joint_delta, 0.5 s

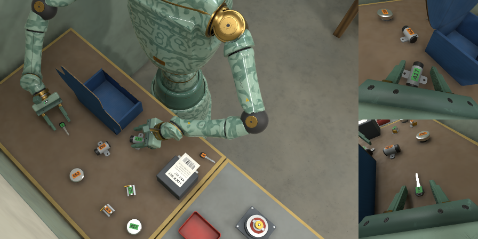R joints 75 40 -114 58 -18 46 -121, 570 -211 21, 27 76 -59, 94 -35 -2, 56. L joints 61 50 -96 108 45 -19 -155, 448 93 41, 39 -68 -62, -86 -51 1, 63. Torso joints 367. Base. Camera 758 511 1324, -34 -23 -91, -56 83 0

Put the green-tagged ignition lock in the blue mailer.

R495497502494500498496444 L489486486471429524547500 T499 B500500500
